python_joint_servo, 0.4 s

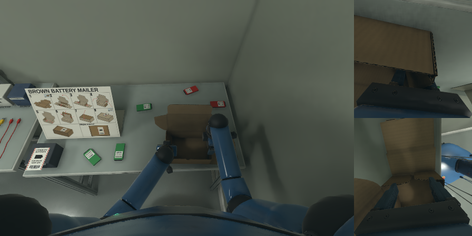R joints -8 4 95 0 -98 -85, 460 -165 83, 2 0 -100, -100 -5 -2, 81. L joints -31 -6 91 -18 -58 37, 465 48 35, 54 -2 -84, 2 100 -2, 36. Torso joints 826. Base. Head 0 57. Camera 95 2 898, 54 0 -84, 0 -100 0
right.servo_j([-0.132, 0.070, 1.662, -0.003, -1.714, -1.487])
right.gripper.move(0.081)
left.servo_j([-0.547, -0.101, 1.591, -0.312, -1.005, 0.639])
left.gripper.move(0.036)
torso.move(0.826)
base.move(0.000, 0.000, 0.000)
head.move(0.002, 1.001)

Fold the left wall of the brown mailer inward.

right.servo_j([-0.124, 0.077, 1.615, 0.001, -1.691, -1.494])
right.gripper.move(0.083)
left.servo_j([-0.550, -0.084, 1.560, -0.323, -1.010, 0.641])
left.gripper.move(0.035)
torso.move(0.825)
head.move(0.003, 1.000)
